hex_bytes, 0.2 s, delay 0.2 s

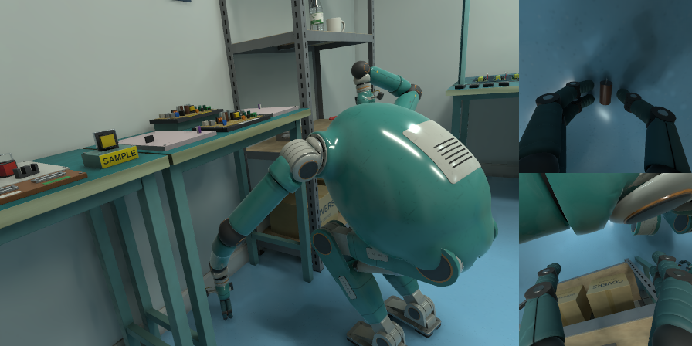R 436 261 1329, 11 98 -13, -79 1 -62, 126, tips 0 -75 146, 12 74 147, -12 74 147. L -249 931 1112, 1 100 0, -20 0 98, 32, tips 0 25 145, 12 -24 147, -12 -24 147. Base. Camera 949, -4 29 96, 99 12 0

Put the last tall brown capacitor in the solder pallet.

800800800800800800000800800800800800800800800800800800800800800800B8A8008218068007DF80B8007DC804800800800
